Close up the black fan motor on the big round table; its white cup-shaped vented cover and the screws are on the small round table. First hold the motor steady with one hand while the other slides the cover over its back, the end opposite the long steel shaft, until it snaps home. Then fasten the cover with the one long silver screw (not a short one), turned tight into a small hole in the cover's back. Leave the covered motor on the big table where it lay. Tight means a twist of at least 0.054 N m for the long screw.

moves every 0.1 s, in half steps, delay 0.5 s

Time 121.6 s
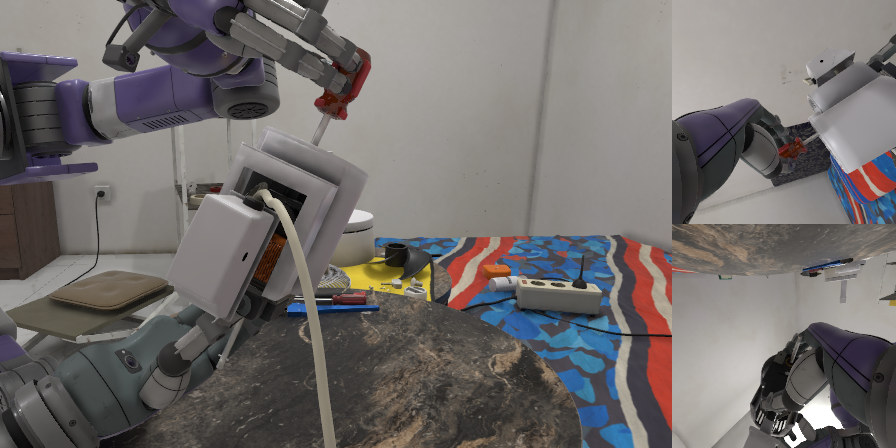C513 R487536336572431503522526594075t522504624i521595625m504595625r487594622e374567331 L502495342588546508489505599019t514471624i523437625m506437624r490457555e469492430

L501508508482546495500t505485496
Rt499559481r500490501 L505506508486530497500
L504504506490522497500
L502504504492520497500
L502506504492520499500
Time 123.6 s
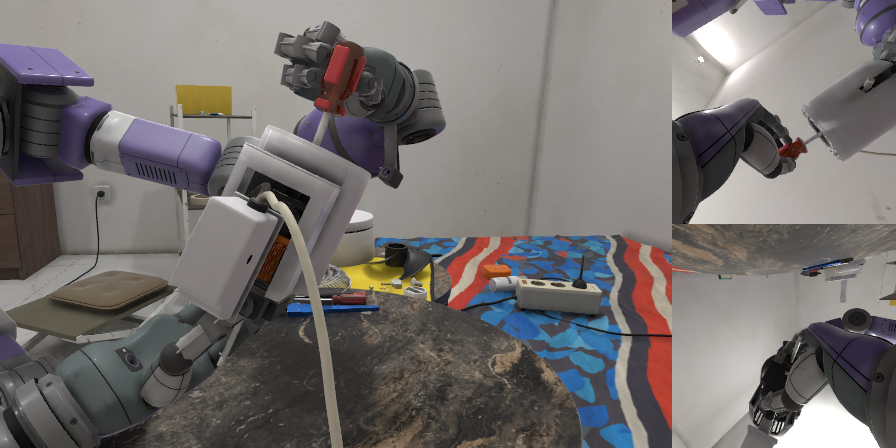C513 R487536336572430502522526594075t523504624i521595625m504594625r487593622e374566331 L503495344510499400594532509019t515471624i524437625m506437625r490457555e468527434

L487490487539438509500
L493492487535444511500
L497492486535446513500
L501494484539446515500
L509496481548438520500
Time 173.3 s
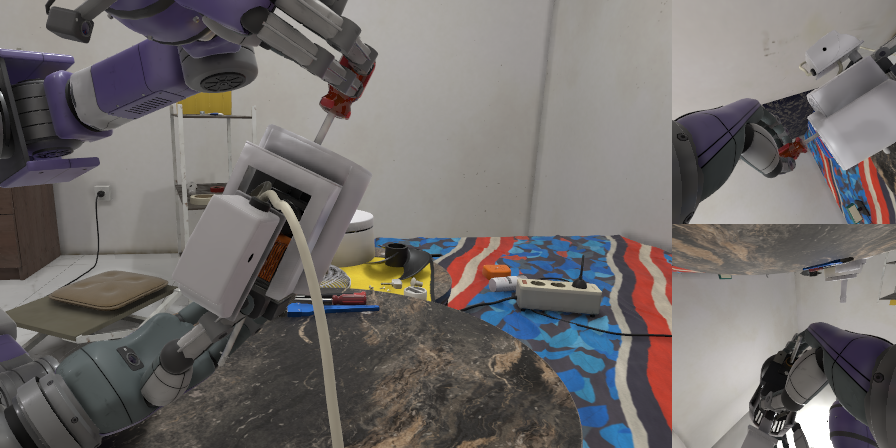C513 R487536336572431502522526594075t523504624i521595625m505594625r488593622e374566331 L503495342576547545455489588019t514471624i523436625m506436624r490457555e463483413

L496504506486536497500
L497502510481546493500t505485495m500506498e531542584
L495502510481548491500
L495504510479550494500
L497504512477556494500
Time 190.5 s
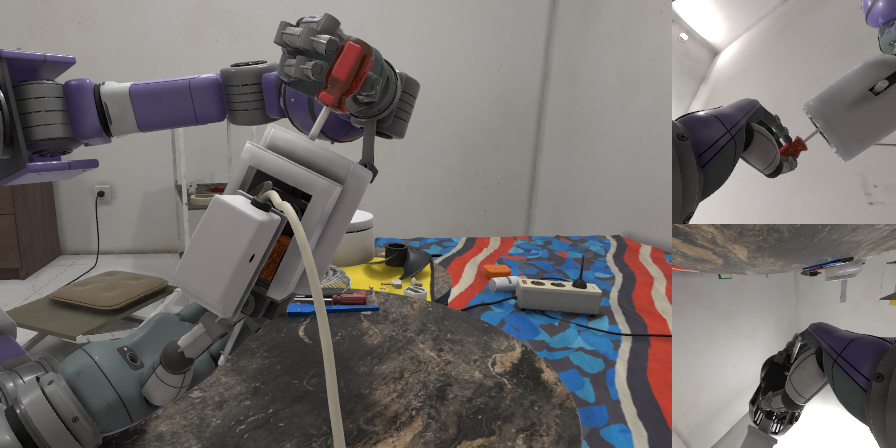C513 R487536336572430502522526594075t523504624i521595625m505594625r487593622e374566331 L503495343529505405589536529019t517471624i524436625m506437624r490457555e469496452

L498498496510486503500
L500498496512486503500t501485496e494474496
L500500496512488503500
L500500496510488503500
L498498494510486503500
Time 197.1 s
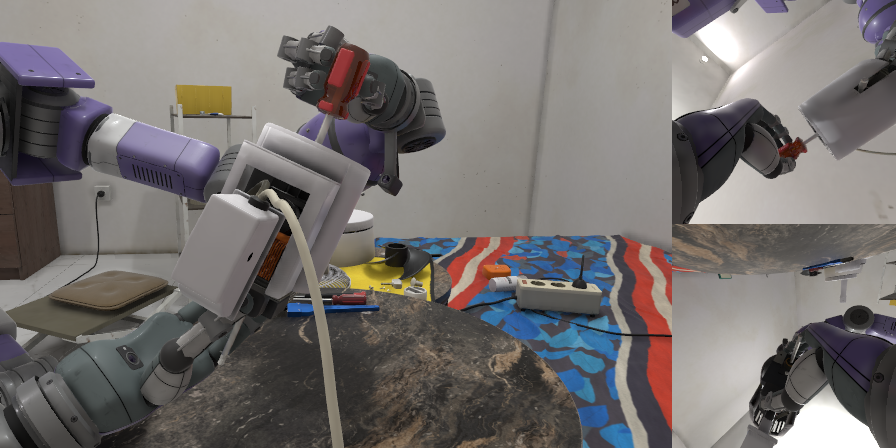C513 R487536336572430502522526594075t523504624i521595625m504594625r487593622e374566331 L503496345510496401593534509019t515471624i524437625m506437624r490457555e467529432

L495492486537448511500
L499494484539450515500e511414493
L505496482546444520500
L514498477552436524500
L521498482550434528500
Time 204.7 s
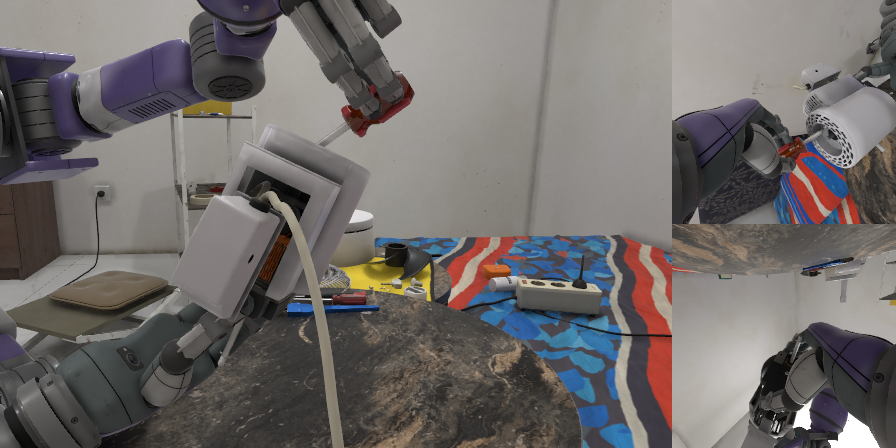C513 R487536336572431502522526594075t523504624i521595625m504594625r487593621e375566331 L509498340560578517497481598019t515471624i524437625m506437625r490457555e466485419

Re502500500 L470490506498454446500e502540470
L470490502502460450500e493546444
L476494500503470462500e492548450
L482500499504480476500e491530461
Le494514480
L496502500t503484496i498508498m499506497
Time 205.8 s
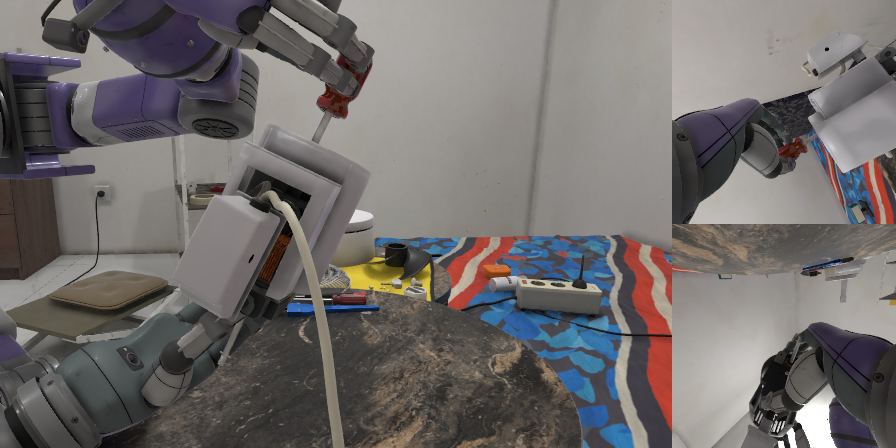C513 R487536336572431502522526594075t523504624i521595625m504594625r487593621e375566331 L502495342578545544454493588019t515471624i524437625m507437625r490457555e465498409

L495502506486536495500
L497502512481544493500
L497502510481548493500
L497504510479552494500
L497506512477554492500e506558598
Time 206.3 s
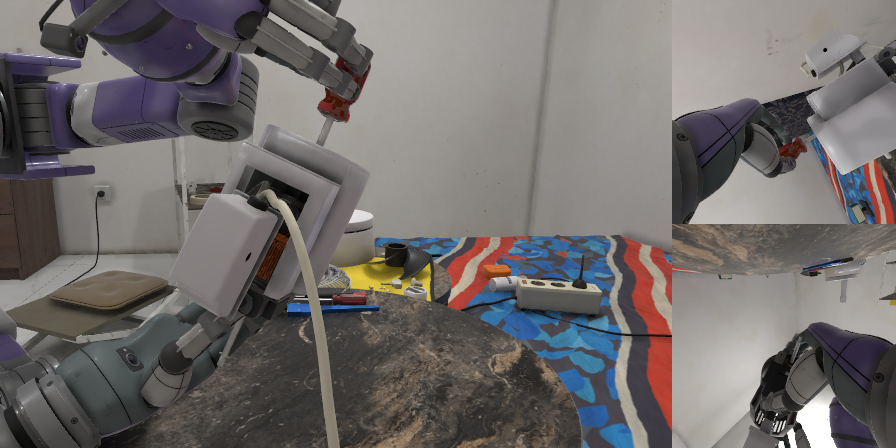C513 R487536336572431502522526594075t522504624i521595625m504595625r487593621e375566331 L502496342578544544454493589019t515470624i523436625m506437624r490457555e465499409

L499504512477556492500e496568595
L501506512477560490500e488556595
L501506512477562490500e484532600
L501508512477562492500e483508592
Rt497559482 L503506510479550494500
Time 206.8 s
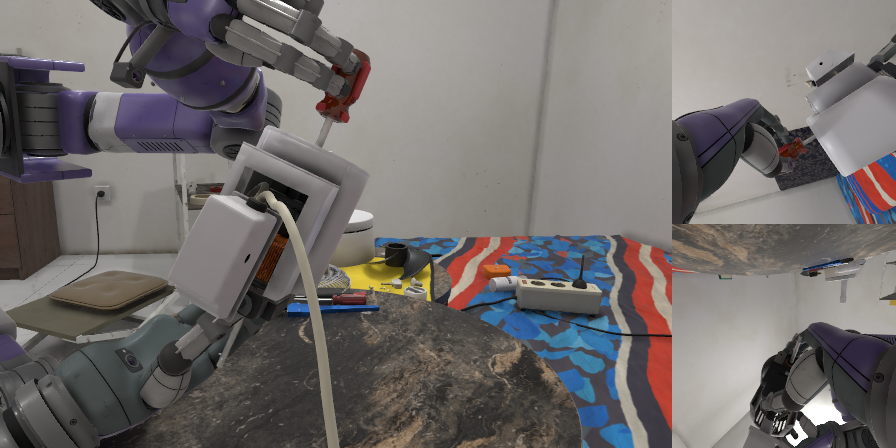C513 R487536336572431502522526594075t522504624i521595626m504595625r487593621e374566331 L501496342590543502493510599019t515470624i523436625m506437624r490457555e471509430

L507506507484536495500
L508504505488532497500e493516513
L508504503488530497500e495550484
L508506501486538495500e494578452
L508508503481548493500
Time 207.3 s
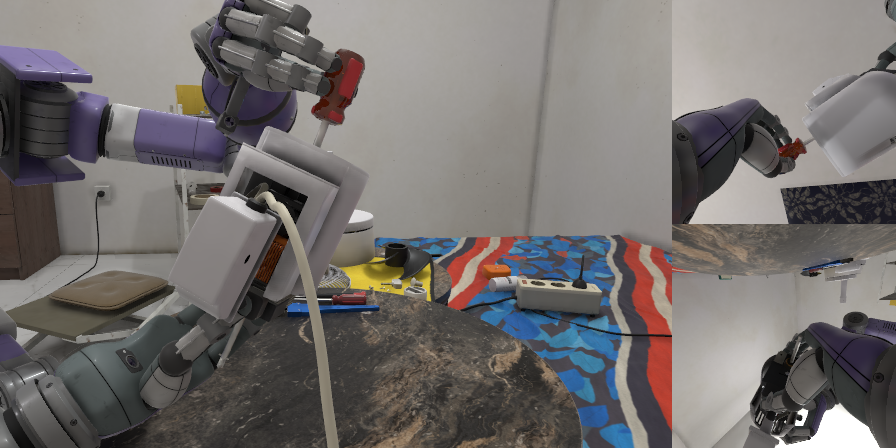C513 R487536336572431502522526594075t522504624i521595625m504595625r487593621e374567331 L501497343578530445548528583019t514470624i523436625m506436624r490457555e468519455

L508508505479552492500
L506506504479550492500
L506506502479550494500
Rt498559482 L506506502481546493500
L504500500488530495500
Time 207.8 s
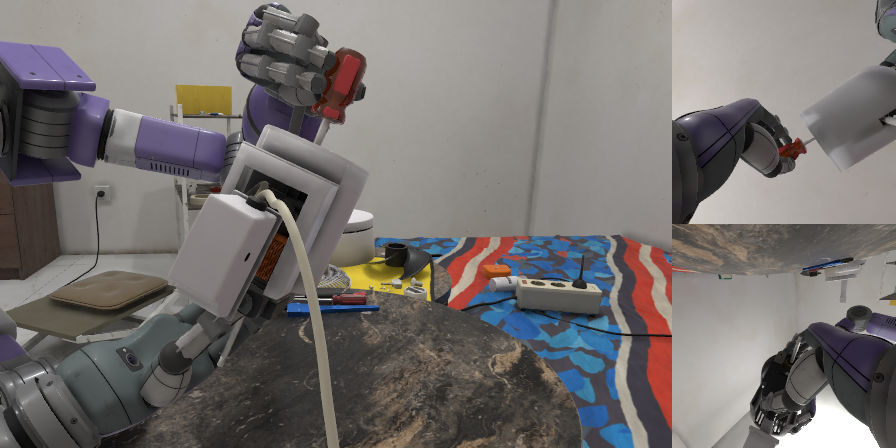C513 R487536336572431502522526594075t522504624i521595625m504595625r487593621e374567331 L502497343557517420573535559019t514470624i523436625m506436624r490457555e466528456

L502494498
L502490500
L502488502
L500490500508486503500
L496492496518466505500
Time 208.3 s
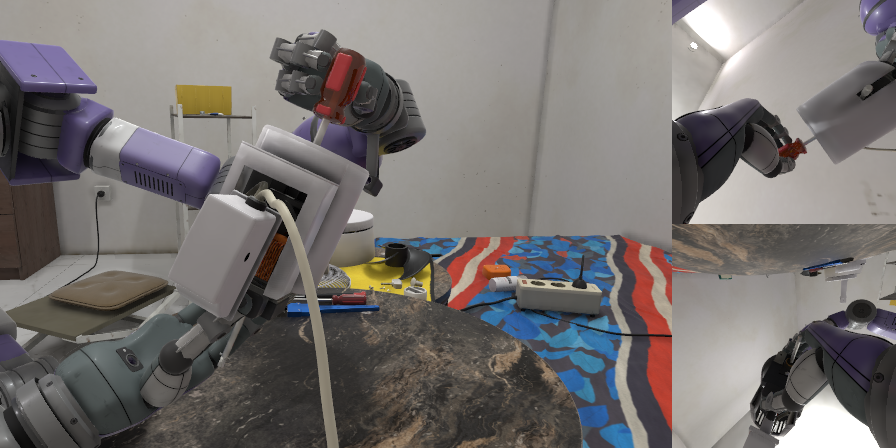C513 R487536336572431502522526594075t522504624i521595625m504595625r487593621e374566331 L502497344515497401592536513019t514470624i523436625m506436624r490457555e466533435

L489492493531450506500
L487490489537442507500
L489490487537444509500
L495492486537448511500e512412543
L499496486537452511500e511416511
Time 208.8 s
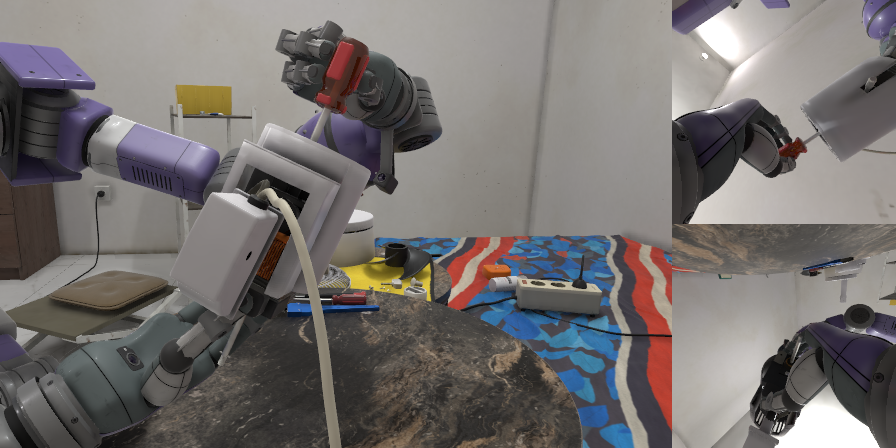C513 R487536336572430502522526594075t522504624i521595625m504595625r487593621e375566331 L503495344515498401592536513019t515471624i523436625m506437624r490457555e467531434

L501496482543448515500i499509497m500505498
L508496479550438522500
L516496481550434526500
L521500484549436530500
Rt499559482 L521502490545440532500
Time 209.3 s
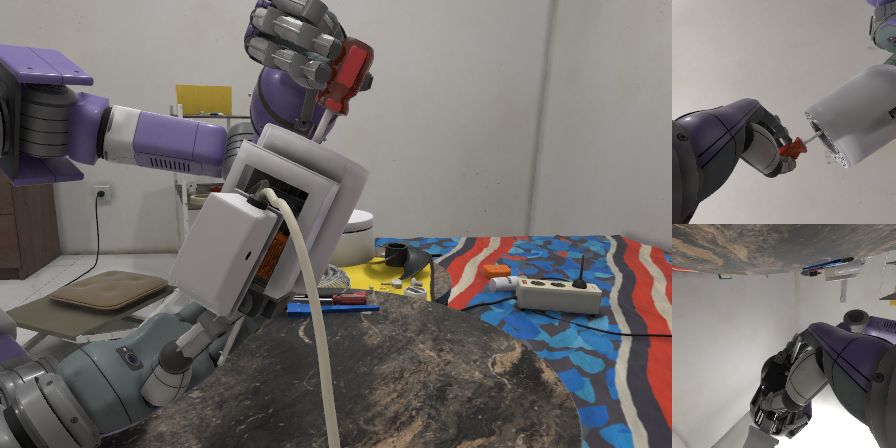C513 R487536336572430502522526594075t522504624i521595625m504595625r487593621e375566331 L503495341558530424570529565019t515471624i523436625m506437624r490457555e468519453

L518504495536448529500
L512504499526462522500
L504502500513480513500
hold
hold
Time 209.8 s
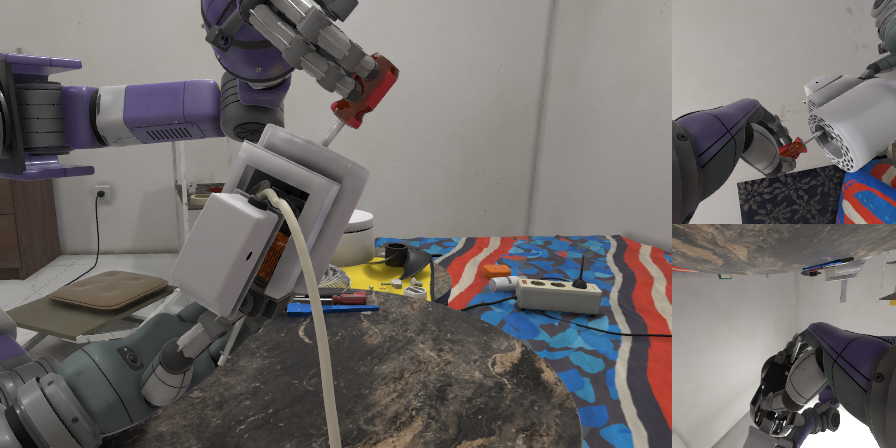C513 R487536336572431502522526594075t522504624i521595625m504595625r487593621e375566331 L507497339573566482522502598019t515471624i523436625m506437624r490457555e470498434

L500498500500500498500
hold
L496496502500494494500
L485490507500482478500
Re504498500 L475486510501472464500e500506498
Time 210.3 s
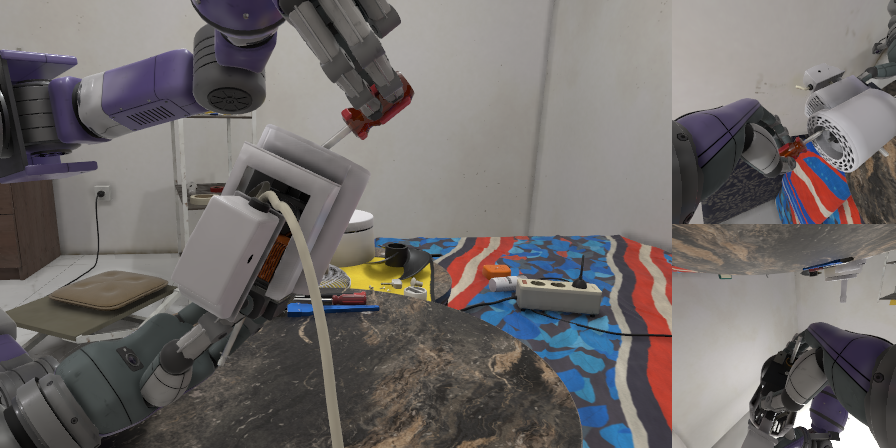C513 R487536336572431502522526594075t523504624i521595625m504594625r487593621e375566331 L509498339560578516495484599019t515471624i523436625m506437624r490457555e467489418

L469488509500466456500e499514484
L472494504500468456500e497530466
L478496502501478466500e497536468
L486498501502488480500e496526472
Re498500496 L494498500501494492500e497514486
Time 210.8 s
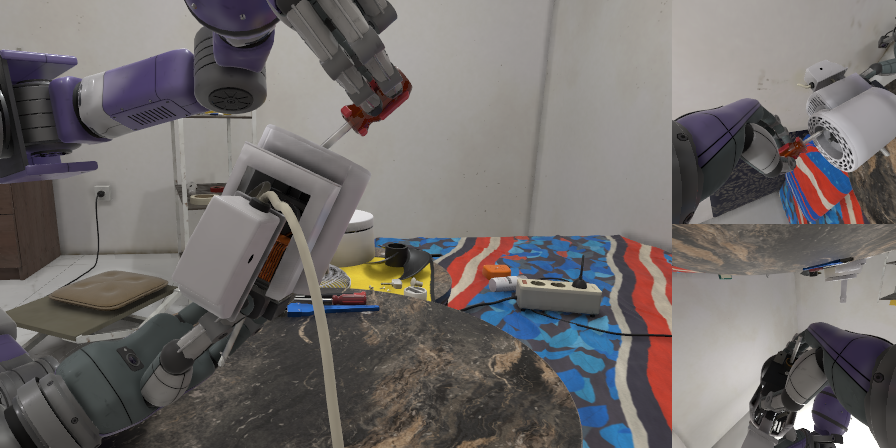C513 R487536336572431502522526594075t523504624i521595625m504594625r487593621e375566331 L508498340563576518490484598019t515471624i523436625m506437624r490457555e467489419

hold
hold
hold
hold
hold
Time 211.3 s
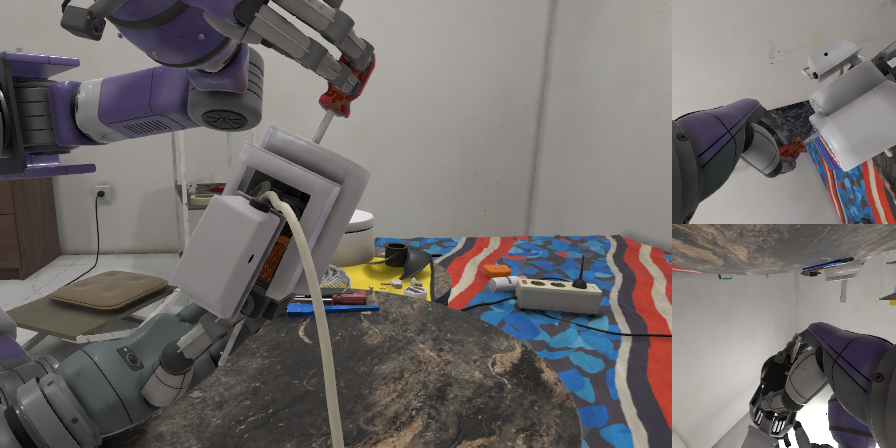C513 R487536336572431502522526594075t523504624i521595625m504594625r487593621e375566331 L502494342579549537461492592019t515471624i523436625m506437624r490457555e466496413

L498502500500500498500
L498502500500500496500
L500504500
L498504500t501484495m500505499
L498504500
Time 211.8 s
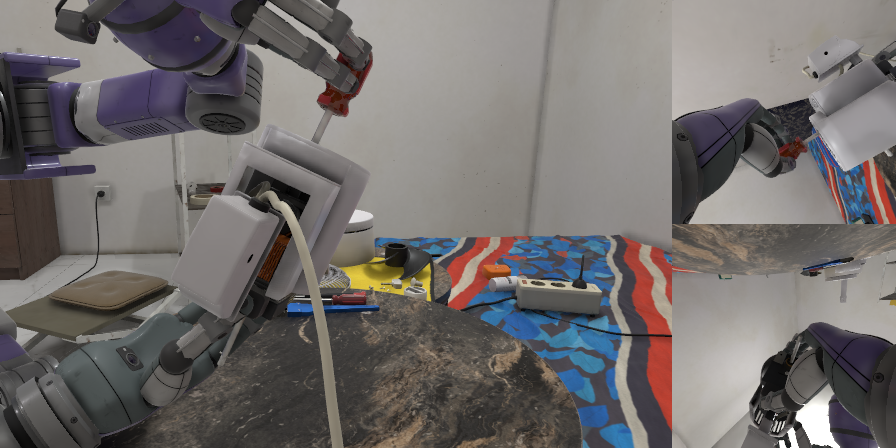C513 R487536336572431502522526594075t523504624i521595625m504594625r487593621e374566331 L502494342579549538460493592019t515471624i523436625m506437624r490457555e466496412

L498504500
Le500508496
hold
hold
hold
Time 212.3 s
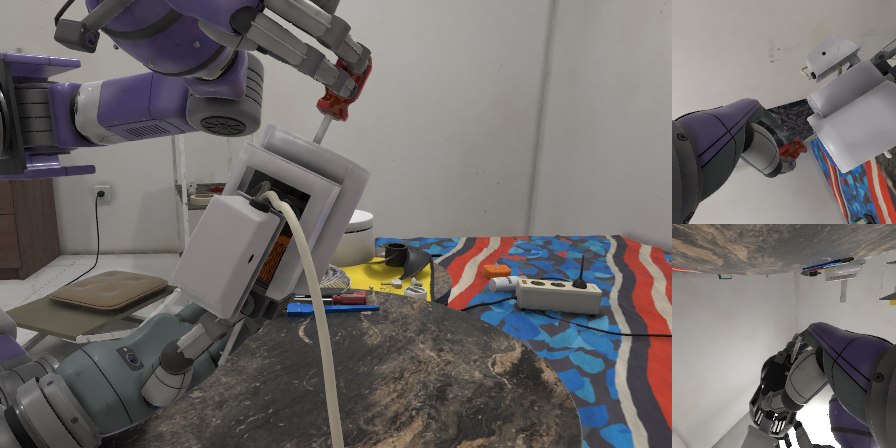C513 R487536336572431502522526594075t523504624i521595625m504594625r487593621e374566331 L502495342580547538460493592019t515470624i524436625m506436625r490457555e466497413

L498498502
L500496502t504485495m500506497
L502494502
hold
hold
hold
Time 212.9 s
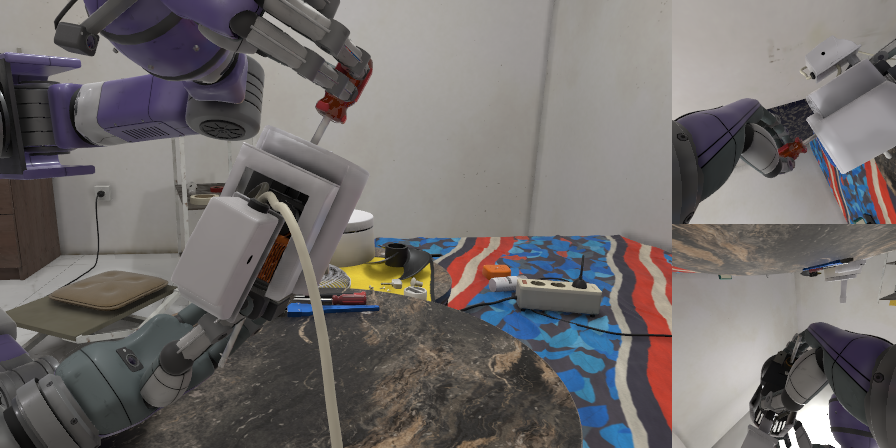C513 R487536336572431502522526594075t523504624i521595625m504594625r487593621e374566331 L502496342580547538460493592019t514470624i524436625m506436625r490457555e466498412

L500498500502500500500
hold
L498500500
L498502500
Rt497558482m500480498r501489501 L498502500
L498502500
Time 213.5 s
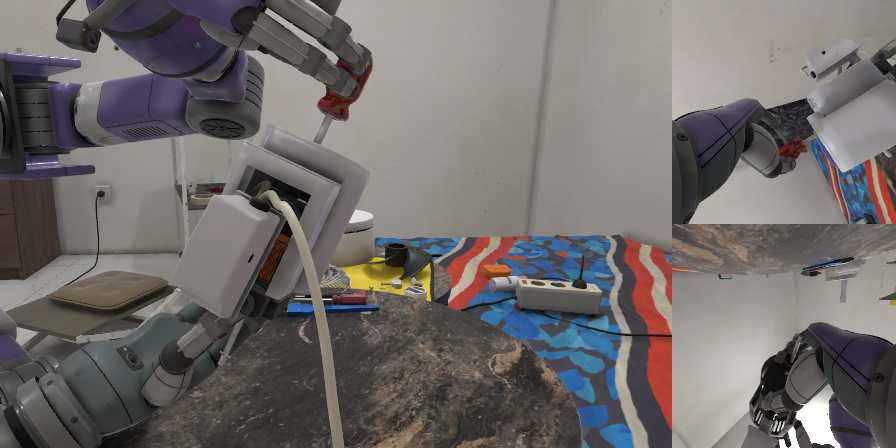C513 R487536336572431502522526594075t523504624i521595625m504594625r487593621e374566331 L502495342580547538460493592019t515470624i524436625m507436624r490457555e466498412

hold
Rr501491500
hold
hold
L498500502494516498500
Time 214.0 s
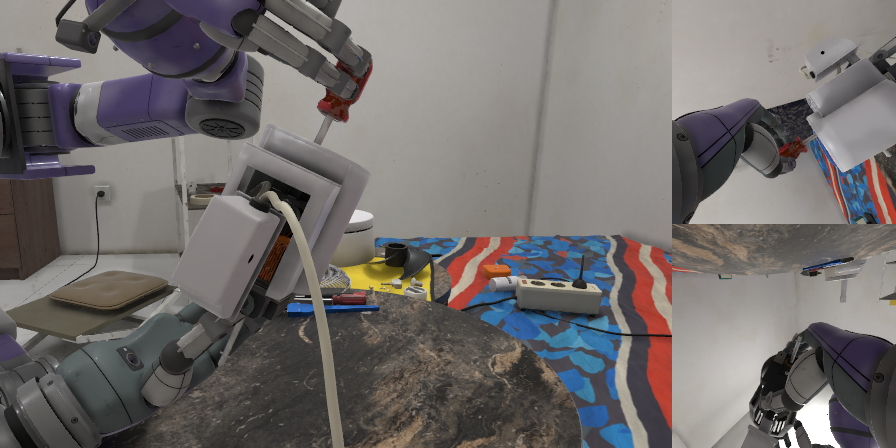C513 R487536336572431502522526594075t523504624i521595625m504594625r487593622e374566331 L502495342580547538460492592019t515470624i524436625m507436624r490457555e466498412

L496502506488532497500
L497502510484538495500
L495502508483542493500
L495504508483544493500
L497504510481546493500e507536588
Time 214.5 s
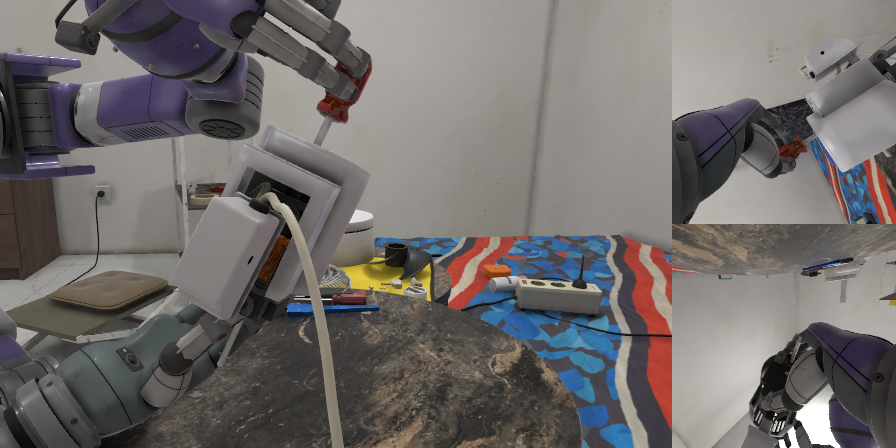C513 R487536336572431502522526594075t523504624i521595625m504594625r487593622e374566331 L502496342580547537462493592019t515470624i524436625m507436624r490457555e466498412

L499506510481548493500e499532592
L499506510481552493500e493532593
L499506510479554492500e487526593
L501512508479554494500
L501508508481548493500
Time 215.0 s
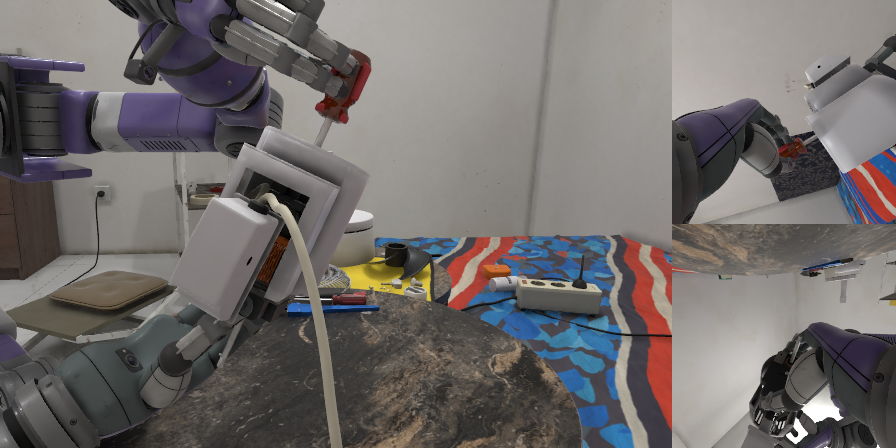C513 R487536336572431502522526594075t523504624i521595625m504594625r487593622e374566331 L502496342589545502495507600019t514470624i524436625m507436624r490457555e471507430

L502506506484538495500
L504508506486534497500e492514523
L506508505488534497500t506484495e494538502
L504508504488534495500e496564478
L504508502486538495500e495574462
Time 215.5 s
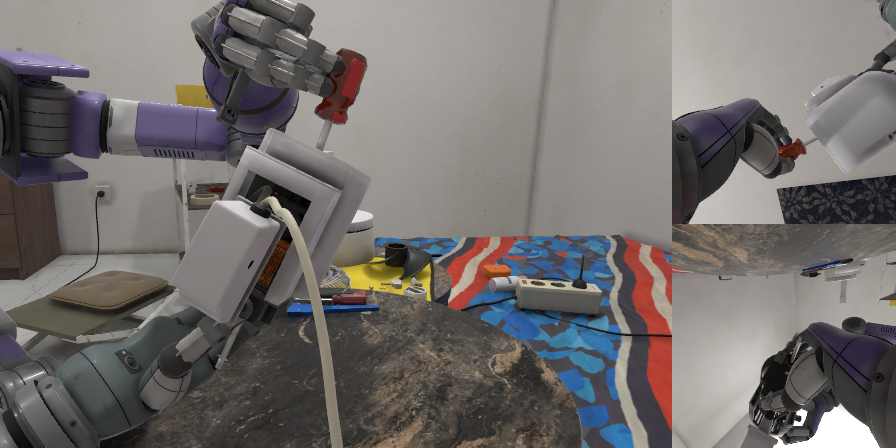C513 R487537336572431502522526594075t523504624i521595625m504594625r487593622e374566331 L501497343579533448546524585019t513470624i523436625m507436624r490457555e469514454

Rt496558482 L506508504484542495500e496568448
L506506504481544493500
L506508502481544493500
L506506502483544493500
L506506502483542493500
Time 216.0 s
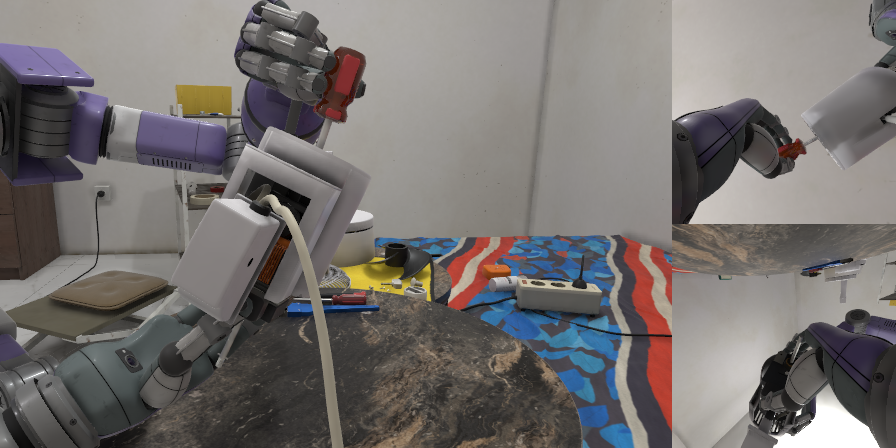C513 R487536336572431502522526594075t523504624i521595625m504594625r487593622e374566331 L502497344559521422571531563019t514470624i523437625m507436624r490457555e466521458

L504506500485538493500
L500504498492524497500
hold
L498502498500502500500
Lt506484495m499506498
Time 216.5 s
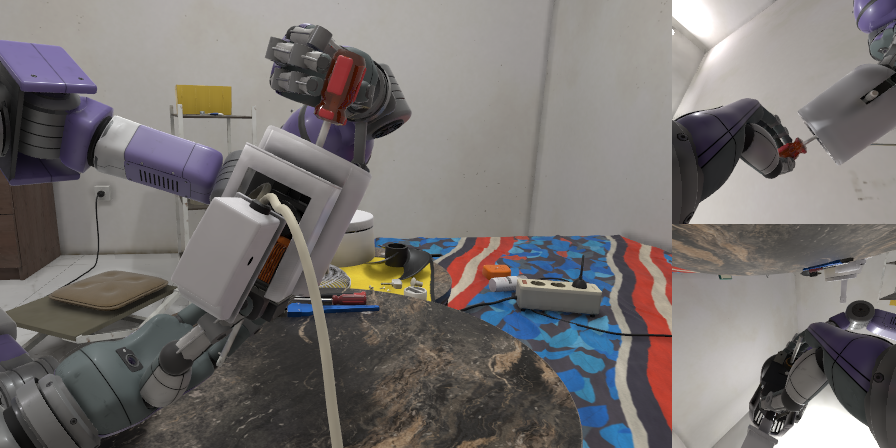C513 R487536336572431502522526594075t523504624i521595625m504594625r487593622e374566331 L502497344524504403591534524019t514470624i523436625m507436624r490457555e466532442

hold
L498502498
L500498498
L502492500
L502488500
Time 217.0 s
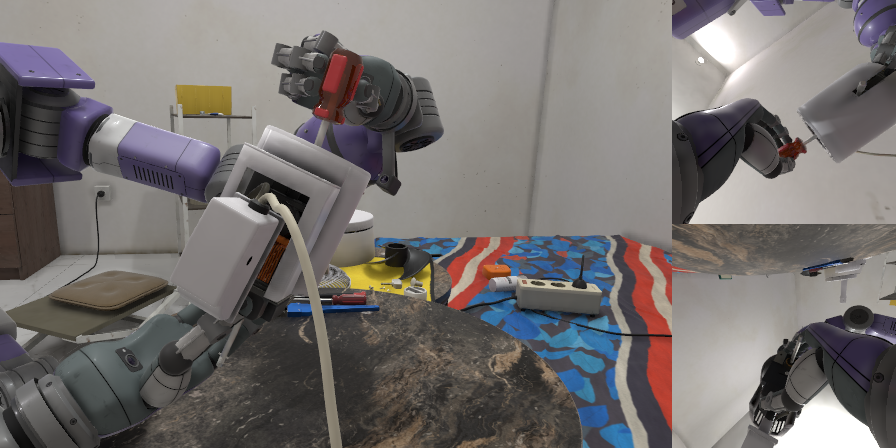C513 R487536336572431502522526594075t523504624i521595625m504594625r487593622e374566331 L502497344510498401594532509019t514470624i523436625m507436624r490457555e467530433

L502488500502498500500
L500490498510482503500
L496490498518464505500t501484495
L489492493529452506500
L489492487537444507500
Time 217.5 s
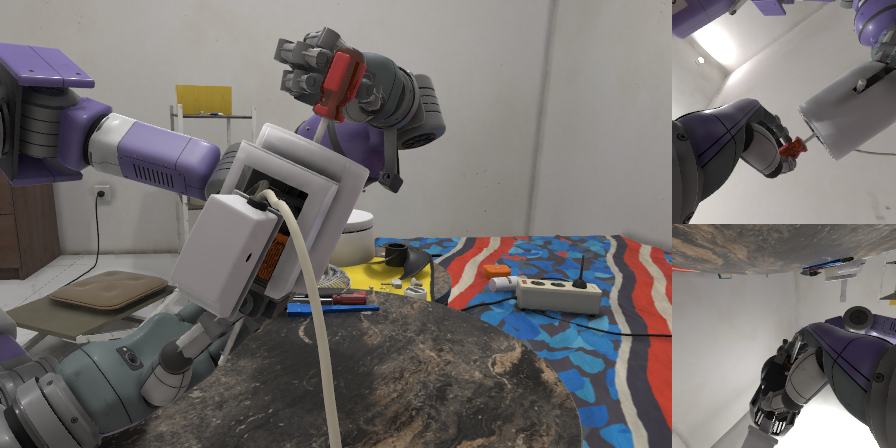C513 R487536336572430502522526594075t523504624i521595625m504594625r487593622e374566331 L503496344510498400594532509019t517470624i524436625m506437624r490457555e468529433

L489490485541442509500
L493492485541444511500
L499494482543444515500e510410497
L506496479550442520500
L516498477554434528500t500485495
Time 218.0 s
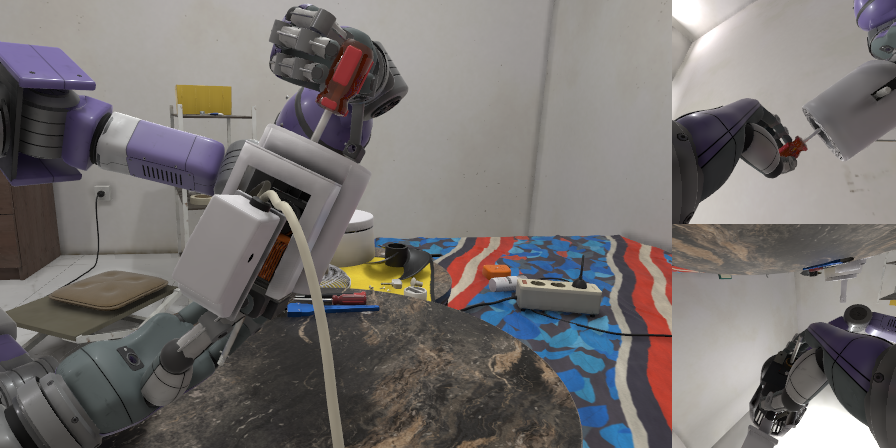C513 R487536336572431502522526594075t523504624i521595625m504594625r487593622e374566331 L503495343537517409586531541019t517470624i524436625m506437624r490457555e468528443

L520500480553432532500
L521502486549438532500
L519504492541446531500
L518506497532454529500
L510504499520472518500
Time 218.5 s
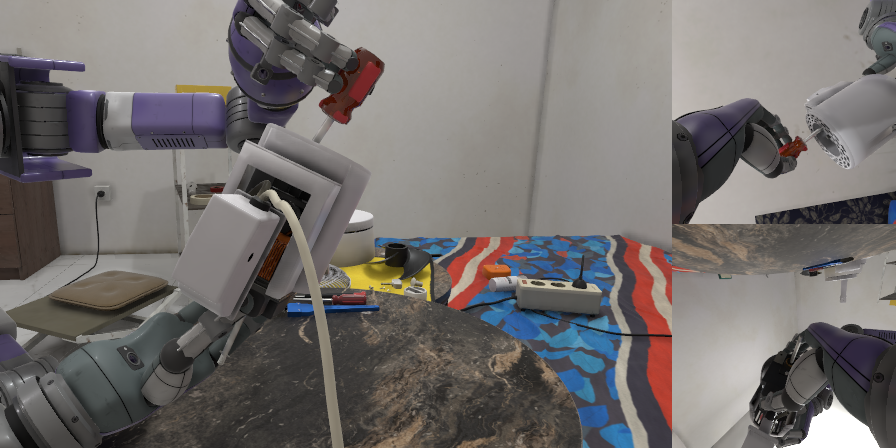C513 R487536336572430502522526594075t523504624i521595625m504594625r487593622e374566331 L505496339570555455547512587019t517470624i524436625m506437624r490457555e470506447

hold
L500498502502498500500
hold
L498498500500498498500
L488494505501488482500
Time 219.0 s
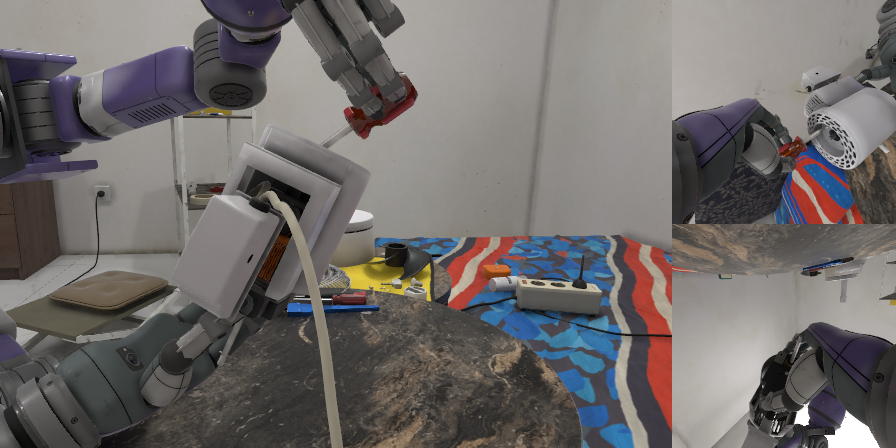C513 R487536336572431502522526594075t523504624i521595625m504594625r487593622e374566331 L510499339557581514501482598019t516470624i524436625m506437624r490457555e467488419

L479490510503476462500e505502512
L471488510502468452500e506518498
Re502500498 L468490507502466448500e501522484
L472492504500472456500e498524476
L478496502501482468500e498532470
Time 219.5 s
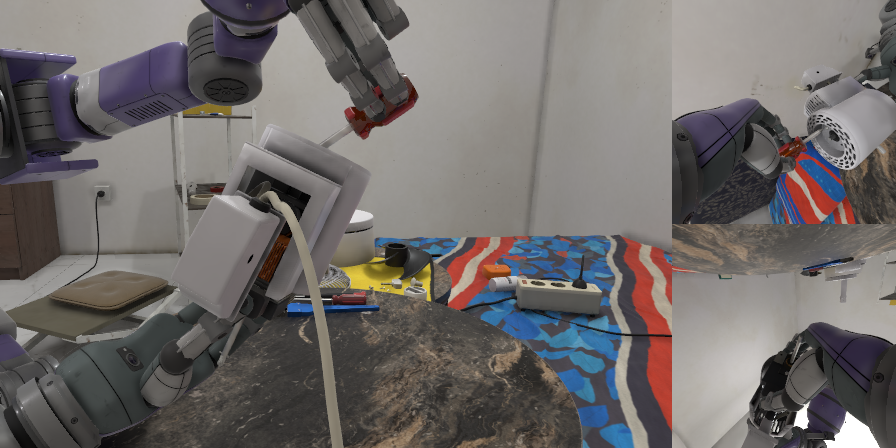C513 R487536336572431502522526594075t523504624i521595625m504594625r487593622e374566331 L510498339558580518496481598019t516470624i524436625m506436624r490457555e465487416

L488500501501490482500e498526476
Lt500485496e499512488
L498498500
hold
hold
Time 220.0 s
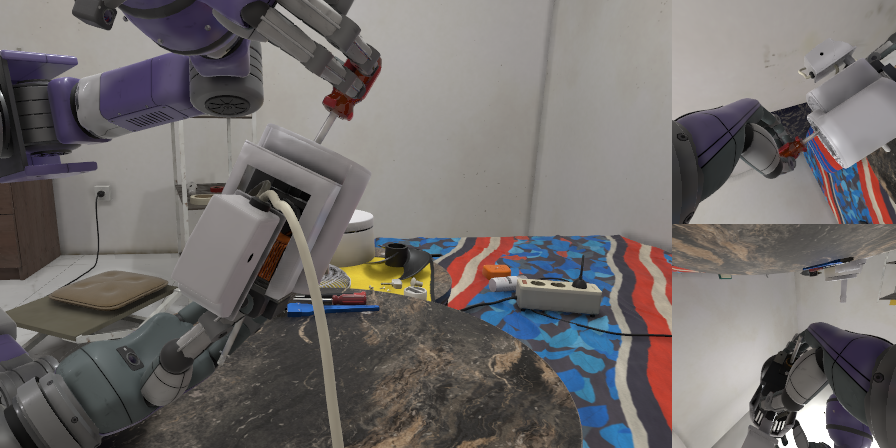C513 R487536336572431502522526594075t523504624i521595625m504594625r487593622e374566331 L504495342577553536466487593019t516470624i524436625m506436624r490457555e466491415

hold
hold
hold
L500500500496498496500e502516500
L500500500492498495500e502528494
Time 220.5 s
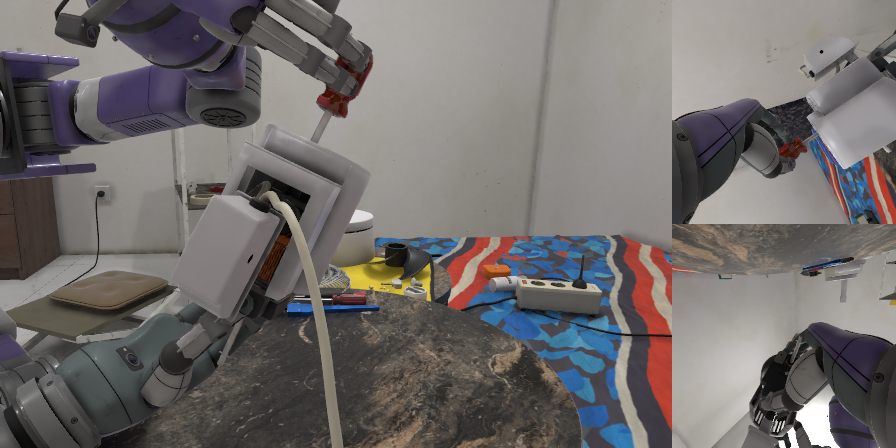C513 R487536336572431502522526594075t523504624i521595625m504594625r487593622e374566331 L502495342579546539461490591019t515470624i524436625m506436625r490457555e466494413

L500502500
hold
hold
hold
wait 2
L500502500
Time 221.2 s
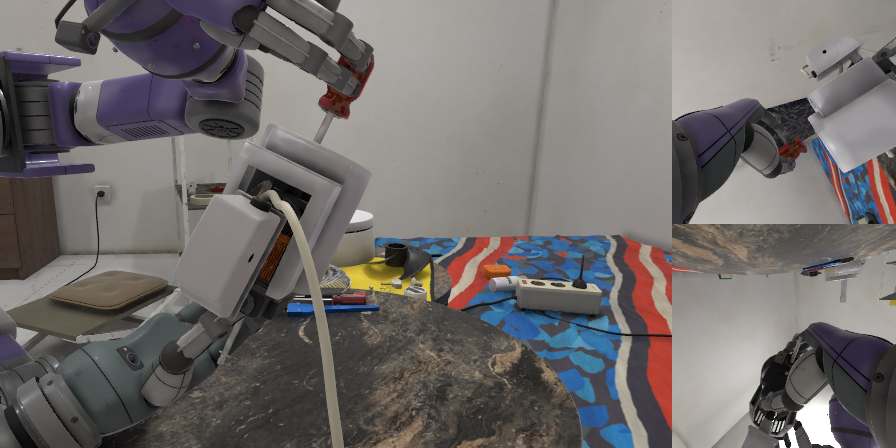C513 R487536336572431502522526594075t523504624i521595625m504594625r487593622e374565331 L502495342580546538460494591019t515470624i524436625m506436625r490457555e466498412

L498502500
L498502500
L498502500
L498502500
hold
hold
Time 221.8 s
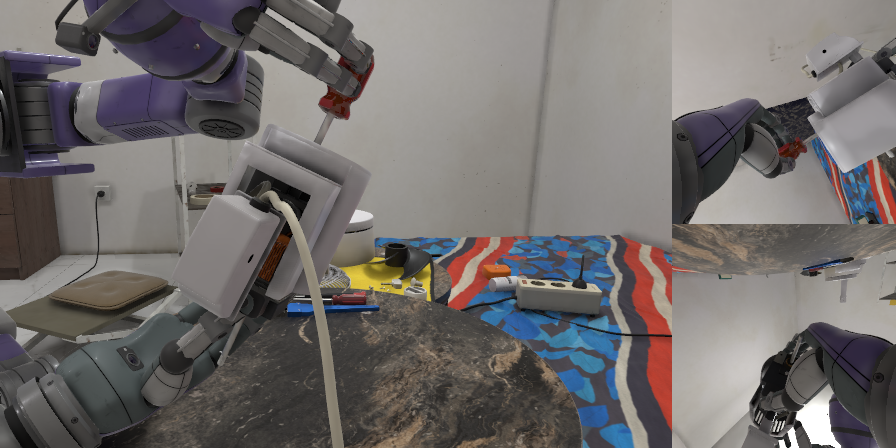C513 R487536336572431502522526594075t523504624i521595625m504594625r487593622e374565331 L502495342580546538460494591019t515470624i524436625m506436625r490457555e466498412

hold
hold
Rt495559482i500461497m502480498 L498500504494516498500
L496502506488532495500
L497502510483538493500t503485495
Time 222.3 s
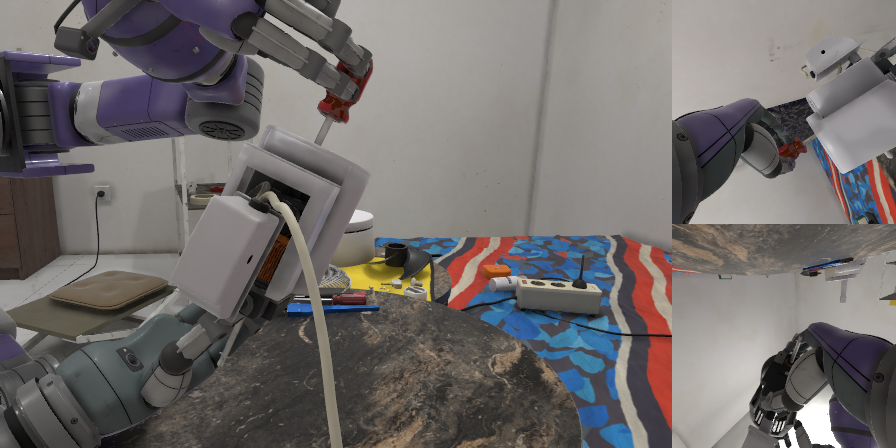C513 R487536336572431502522526594075t523504624i521595625m504594625r487593622e374566331 L502496342580546538460494591019t514470624i524436625m506436625r490457555e466498412

L495502508484542495500
L497502508484544495500
Rt498558482i499462497r499489501 L497504508481546493500
L497506508481548493500e501552582
L499508510479550494500
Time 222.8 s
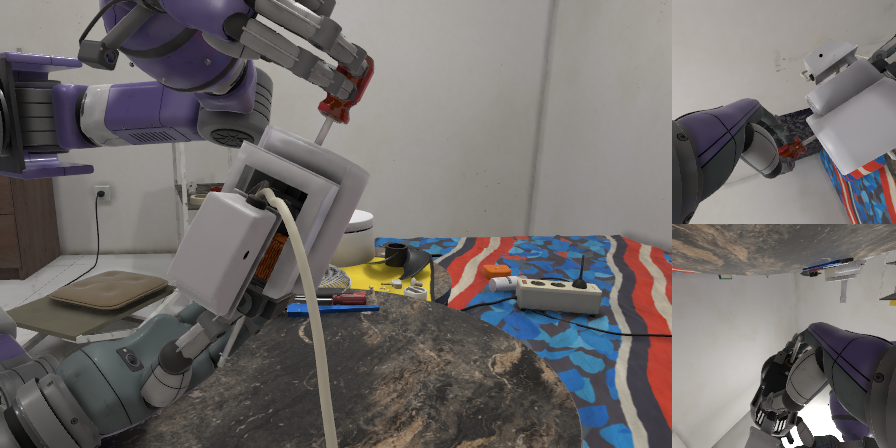C513 R487536336572431502522526594076t521504624i522595626m505595625r488594622e374566331 L502496342586546523474501597019t513470624i524436625m506436625r490457555e468501418

Rt499558482r500490501 L501510510479554492500t505485496
L501508510479554492500
L501508508481546493500
L502508506486536497500
Rt500558482m500479498 L502508504488532497500
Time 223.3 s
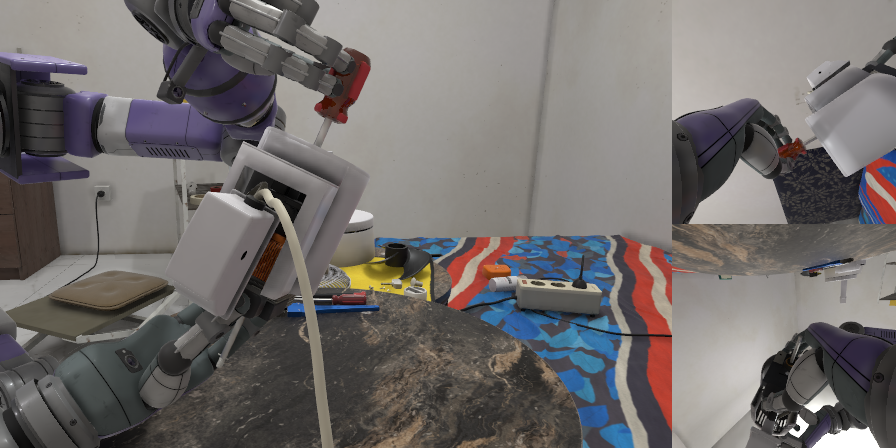C513 R487537336572431502522526594076t520504624i522595626m505595625r487594622e374566331 L501496342589540477517518597019t513470623i523436625m506436625r490457555e471512439

L504508506488530497500e493512515
L506508504490530497500e495544490
L506506502490532497500e495566468
L504508502488536495500
L504508504483542493500
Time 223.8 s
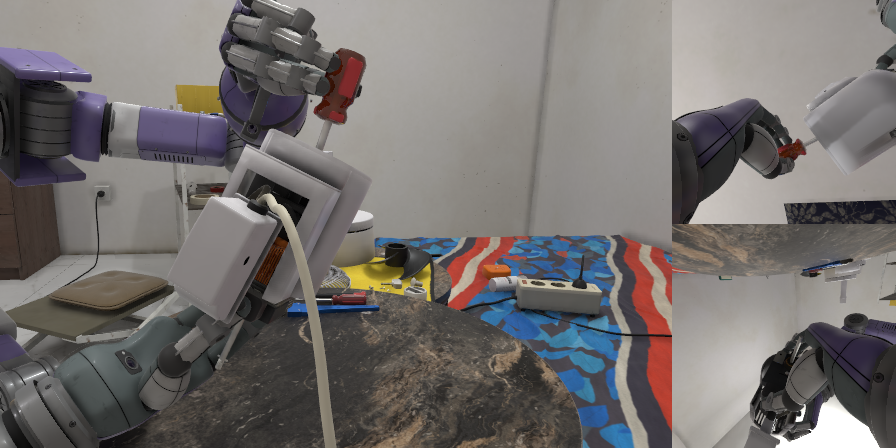C513 R487537336572431502522526594076t521504624i522595626m505595625r487594622e374566331 L501497343573527437556530577019t513470624i523437625m506436625r490457555e467517458

L506508504481544493500
L506510502481546493500t506484496
L506508500484544495500
L504506498486542495500
L504504498488534495500
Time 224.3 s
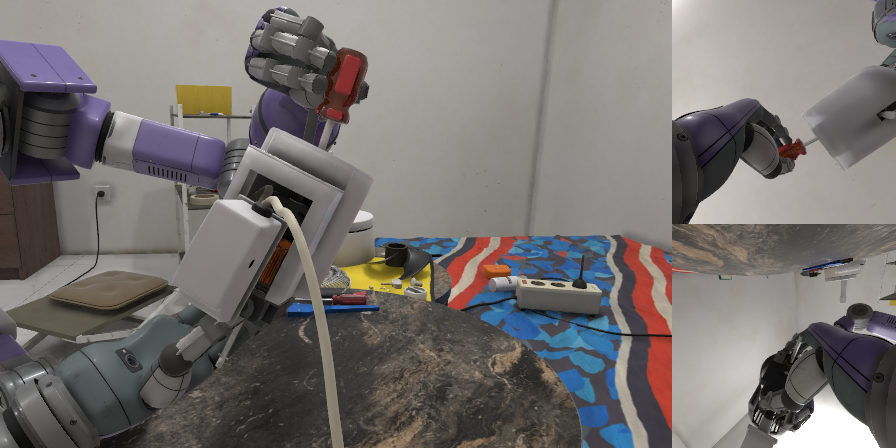C513 R487536336572431502522526594075t524504624i522595626m505595625r487593622e374566331 L502497344551515415577535553019t513470624i523437625m506436624r490457555e466528455

L502498500494518496500
L500494500
L502490500
L502490498504494502500
L498490498514476503500
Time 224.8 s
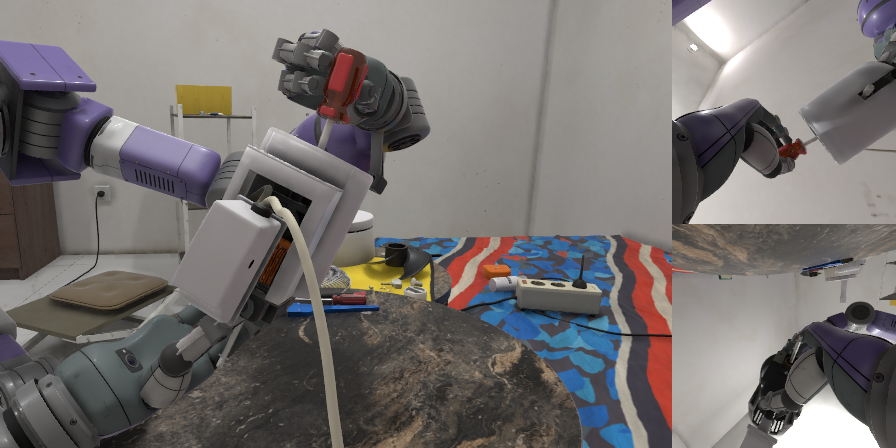C513 R487536336572431502522526594075t524504624i522595626m505594625r487593622e374566331 L503497344515498401593535513019t514470624i523437625m506436624r490457555e467532437

L492492497524458504500
L487490491535446507500
L489490485539442509500
L493492485539444509500
L495492484541448511500e510408525
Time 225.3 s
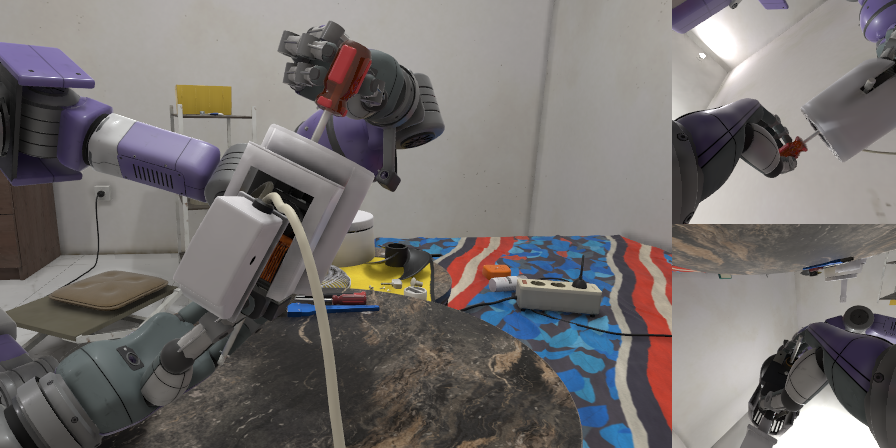C513 R487536336572430502522526594075t524504624i522595626m505594625r487593622e374566331 L504496344514499401593535513019t517470624i524436625m506437624r490457555e467529433

L501494482543448515500t501484495i498510497e511416485
L508496479550440522500
L516498477554432528500
Rt497559482i498461497r501492500 L521500482553434530500
L521502488547440532500
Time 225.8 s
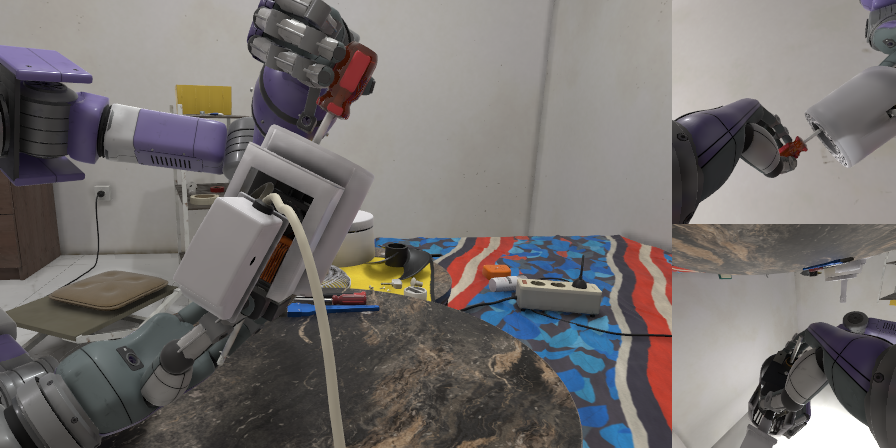C513 R487536336572430502522526594075t524504624i522595626m505594625r487593622e374566331 L503495341558533425570527566019t517470624i524436625m506437624r490457555e468520452

L517504493539448531500
L514506497528458528500
L508502499515478515500t500485495
hold
L498498500
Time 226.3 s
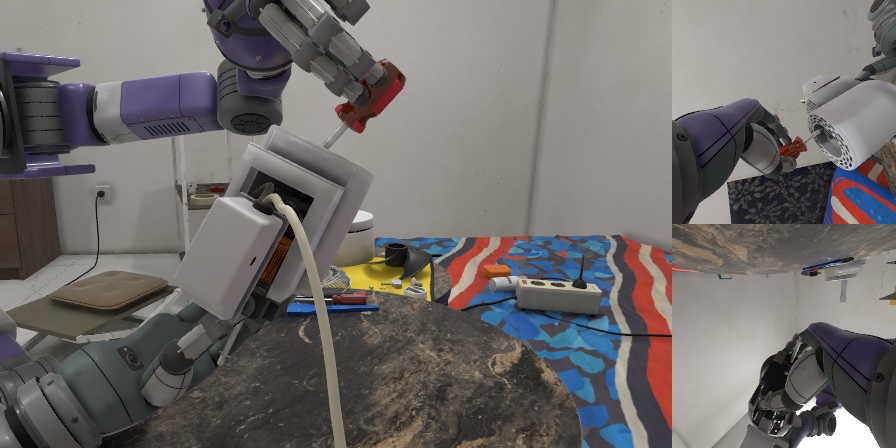C513 R487536336572431502522526594075t524504624i521595626m505594625r487593622e374566331 L508497338570570487520498598019t516470624i523436625m506437624r490457555e470497434

L498500500500500500500
L496498502500496496500
L488494505498482480500
L481488508499470462500e504508506
Re502500498 L473488508500466452500e503522490
